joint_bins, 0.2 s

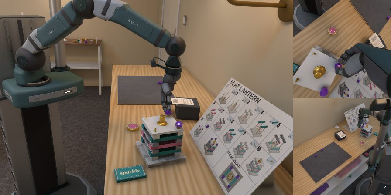R joints -37 43 73 63 -109, 555 327 161, 50 -34 -80, -66 45 -60, 22, tips 15 28 124, 21 65 125, 4 65 125. Torso joints 615. Base. Camera 1082 -292 545, -67 63 -39, 67 74 5

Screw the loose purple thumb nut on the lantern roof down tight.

130 117 147 120 46 58 128 128 128 128 128 128 128 128 128 128 128 128 128
